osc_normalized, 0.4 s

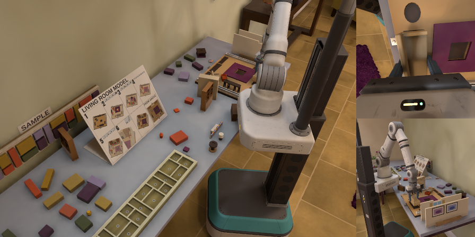R -1 -434 52, 0 1 -100, 87 -48 0, 56. Base. Camera 382 1147 1102, 5 -73 -68, -100 -8 1

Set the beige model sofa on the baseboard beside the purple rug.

[0.000, -0.004, -0.073, 0.002, 0.011, -0.021, 0.07, 0.000, 0.000, 0.000]
